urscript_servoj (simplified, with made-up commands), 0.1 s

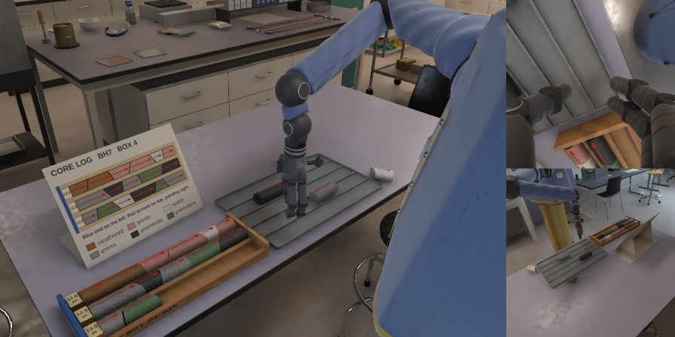R joints 97 58 -120 132 -70 -15 32, 516 -319 112, 2 -1 -100, -63 78 -2, 48, tips 0 -36 177, 15 34 178, -15 34 178. Torso joints 752. Base. Camera 101 650 857, 42 -75 -51, -87 -49 0
servoj([1.6846, 1.0108, -2.0915, 2.3095, -1.2177, -0.2646, 0.5626])
rq_move(175)
set_thumb([0.000, -0.036, 0.177])
set_index([0.015, 0.034, 0.178])
set_middle([-0.015, 0.034, 0.178])
set_torso([0.752])
set_base([0.000, 0.000, 0.0000])

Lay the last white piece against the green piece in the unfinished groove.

servoj([1.6820, 1.1587, -2.1074, 2.3171, -1.2180, -0.2864, 0.4922])
set_torso([0.759])
